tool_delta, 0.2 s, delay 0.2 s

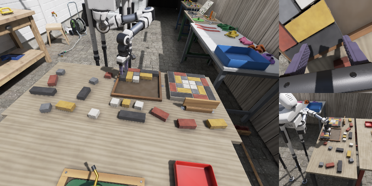R -83 524 809, 0 100 0, -39 0 -92, 64. Base. Camera 1405, 4 68 74, 100 -6 0

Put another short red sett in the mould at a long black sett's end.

R413553500500499521500 B500500500
